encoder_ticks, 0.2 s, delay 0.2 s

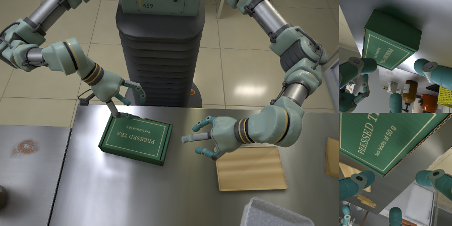R joints 67 42 -57 122 -121 92 54, 446 -70 144, 12 57 -81, -99 14 -4, 58, tips 0 -37 146, 32 18 146, -32 18 146. L joints 80 37 -68 76 -95 100 52, 561 122 170, -11 -66 -74, 69 49 -54, 53, tips 0 34 146, 30 -17 147, -30 -17 146. Torso joints 358. Base. Camera 791 48 789, -45 0 -89, -4 100 2
2806,2527,1400,3433,670,3099,2657,58,0,-37,146,32,18,146,-32,18,146,2961,2472,1271,2918,964,3180,2634,53,0,34,146,30,-17,147,-30,-17,146,358,0,0,2048

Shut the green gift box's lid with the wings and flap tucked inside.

2754,2733,1506,3422,854,3078,2498,58,0,-37,146,32,18,146,-32,19,146,2962,2471,1270,2917,964,3181,2634,53,0,34,146,30,-17,147,-30,-17,146,358,0,0,2048
